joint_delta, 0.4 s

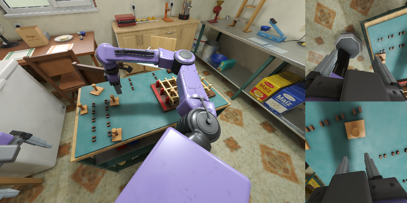R joints 105 57 84 97 -42 -117 29, 519 -281 133, -1 0 -100, 78 -63 -1, 42. L joints 159 33 52 116 -9 -95 116, 370 110 250, 0 0 -100, 48 -88 0, 94. Torso joints 671. Base. Head -52 52. Camera 96 -60 560, 38 -49 -78, -79 -61 0

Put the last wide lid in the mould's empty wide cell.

R472391509392474527500500 L501499501499503498501500 T499 B500500500
